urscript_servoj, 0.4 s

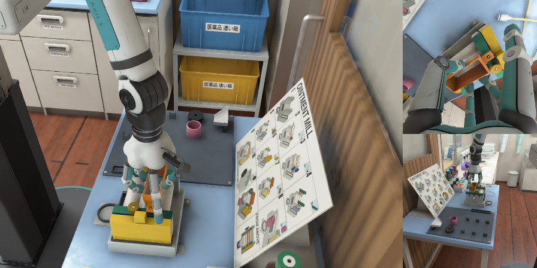R joints 35 54 101 2 25 144, 487 -292 146, 1 1 -100, -100 1 -1, 40, tips 0 -29 147, 94 -31 144, 16 22 146, -16 22 146, -89 -29 145. Torso joints 929. Base. Camera 617 -831 776, -4 75 -66, 100 8 4
servoj([0.6091, 0.9350, 1.7640, 0.0409, 0.4408, 2.5078])
rq_move(191)
set_thumb([0.000, -0.029, 0.147])
set_index([0.094, -0.031, 0.144])
set_middle([0.016, 0.022, 0.146])
set_ring([-0.016, 0.022, 0.146])
set_little([-0.089, -0.029, 0.145])
set_torso([0.929])
set_base([0.000, 0.000, 0.0000])

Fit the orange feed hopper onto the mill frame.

servoj([0.6103, 0.9610, 1.7532, 0.0424, 0.4260, 2.5052])
rq_move(215)
set_thumb([0.000, -0.017, 0.142])
set_index([0.093, -0.030, 0.144])
set_middle([0.014, 0.012, 0.142])
set_ring([-0.014, 0.014, 0.142])
